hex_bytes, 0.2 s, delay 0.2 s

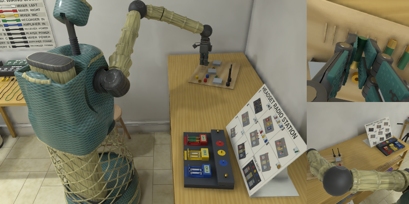R 326 839 1691, 0 100 0, 39 0 92, 13. Base. Camera 901, -3 57 82, 100 5 0

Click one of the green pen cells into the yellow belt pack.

7855657D48058057BDEDA800800800
